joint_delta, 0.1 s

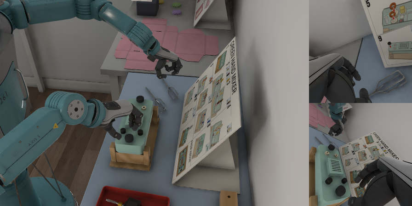R joints 105 64 -87 119 76 -49 26, 532 -193 167, 17 12 -98, 79 57 21, 32, tips 15 23 124, 24 70 125, 7 70 125. L joints 99 29 -96 77 55 -72 85, 672 198 55, 2 -8 -100, -89 -46 2, 12, tips 18 -28 107, 18 -66 107, 6 -43 74. Torso joints 247. Base. Camera 603 -784 768, 1 76 -65, 100 -2 -1

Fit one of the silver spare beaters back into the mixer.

R501500501500501499500499t499500500i500500500m500500500 L490500482499493526507501t500501500i500501500m500500500 T499 B500500500
